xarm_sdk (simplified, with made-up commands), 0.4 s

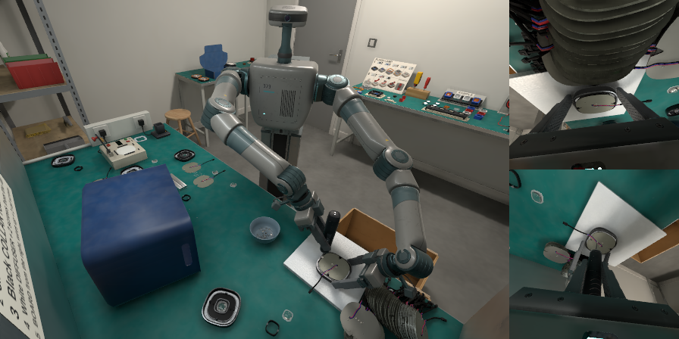R 668 273 172, 4 56 -83, -100 10 1, 33. L 669 358 33, -27 -51 -82, 88 -47 1, 109. Base. Camera 1245 160 825, -80 -19 -57, -24 97 2
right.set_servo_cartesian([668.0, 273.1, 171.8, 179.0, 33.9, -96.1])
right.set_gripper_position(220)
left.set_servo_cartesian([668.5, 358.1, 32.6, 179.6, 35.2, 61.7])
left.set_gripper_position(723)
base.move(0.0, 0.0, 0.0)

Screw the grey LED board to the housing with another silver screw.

right.set_servo_cartesian([685.0, 306.9, 145.5, 179.7, 34.3, -98.5])
right.set_gripper_position(160)
left.set_servo_cartesian([668.3, 358.0, 32.2, 179.8, 35.0, 61.9])
left.set_gripper_position(658)
base.move(0.0, -0.1, 0.0)
